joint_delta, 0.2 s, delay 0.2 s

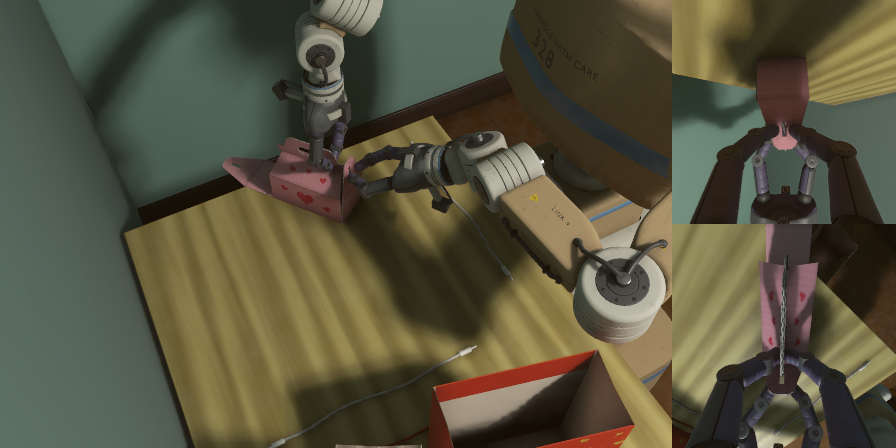R joints 121 0 -118 69 -72 34 -57, 472 -105 107, 3 2 -100, -81 -59 -4, 0, tips 0 -8 145, 0 5 145. L joints 81 21 -85 116 -36 -41 12, 441 -62 106, 52 -69 -50, 80 60 0, 10, tips 0 13 146, 0 -13 147. Torso joints 375. Base. Camera 740 626 960, -21 -57 -80, -90 43 -7

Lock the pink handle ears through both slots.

R499500500500500499500500t500517491i500478487 L502485502478501507495501t500500500i500500500 B500500500
